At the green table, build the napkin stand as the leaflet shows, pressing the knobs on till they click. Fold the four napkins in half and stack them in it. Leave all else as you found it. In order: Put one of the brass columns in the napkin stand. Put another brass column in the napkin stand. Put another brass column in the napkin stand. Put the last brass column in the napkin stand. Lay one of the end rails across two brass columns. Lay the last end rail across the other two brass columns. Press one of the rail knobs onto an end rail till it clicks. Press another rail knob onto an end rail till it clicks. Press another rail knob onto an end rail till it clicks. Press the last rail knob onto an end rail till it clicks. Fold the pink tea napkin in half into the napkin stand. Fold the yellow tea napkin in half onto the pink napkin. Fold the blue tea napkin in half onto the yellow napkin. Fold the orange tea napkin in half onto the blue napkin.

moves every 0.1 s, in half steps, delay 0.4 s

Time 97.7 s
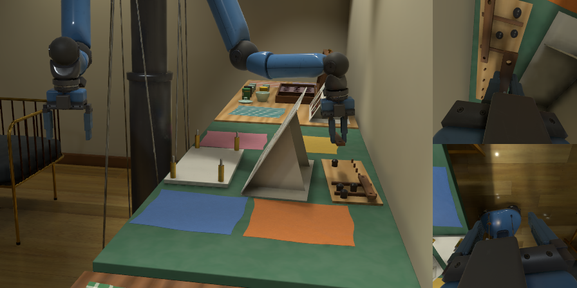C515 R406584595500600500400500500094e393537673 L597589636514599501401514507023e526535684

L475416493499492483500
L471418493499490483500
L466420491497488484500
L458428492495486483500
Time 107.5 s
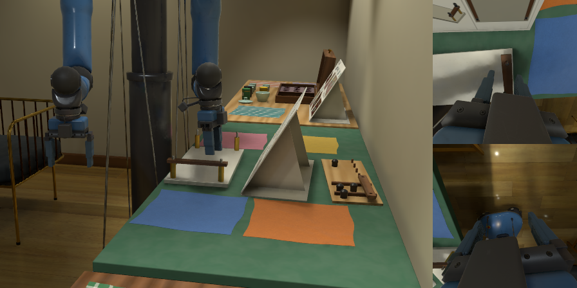C515 R406603595500600500400500500094e393556673 L504603634508600496458500409044e495562714

L547448493493512488500
L558436493491516484500
L564430492490518482500
L566430492492518482500
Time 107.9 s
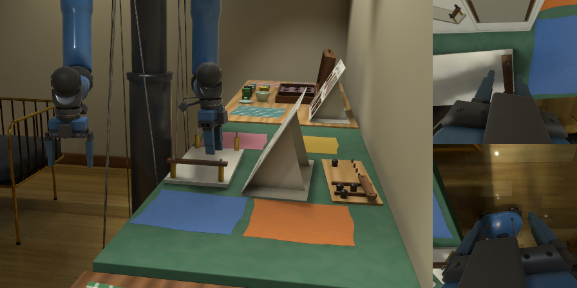C515 R406603595500600500400500500094e393556673 L506601634510599495456500410044e495562714

L566430492492516482500
L566432492491516484500
L565432490491518484500
L566432492492518482500
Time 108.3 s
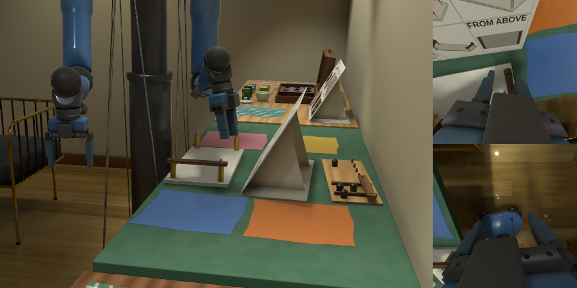C515 R406603595500600500400500500094e393556673 L517589633519597487447499416044e494563713

L568434491493518483500
L570438492492518486500
L572442491492518486500
L576446490495518487500
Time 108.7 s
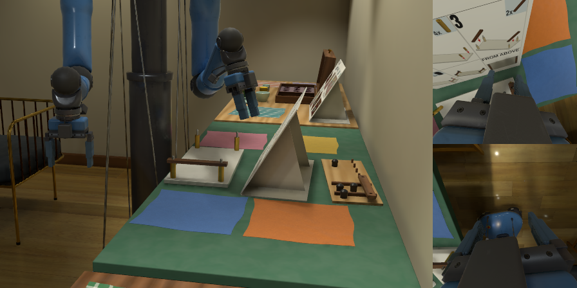C515 R406603595500600500400500500094e393556673 L534571630530593476434502425044e496563705

L580454490497520488500
L583466491499520492500
L588480491502520495500
L588494493506522498500
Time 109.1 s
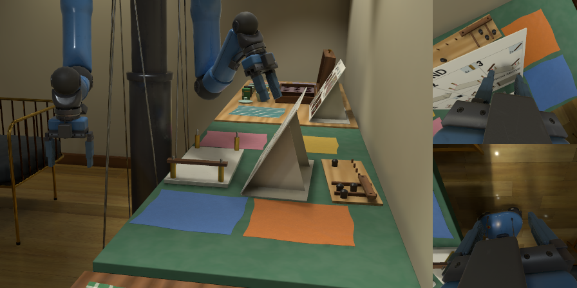C515 R406603595500600500400500500094e393556673 L550558628535587466425505434044e502562696

L586510494509524501500
L584524497512524503500
L576538500516522506500
L571550503519522509500
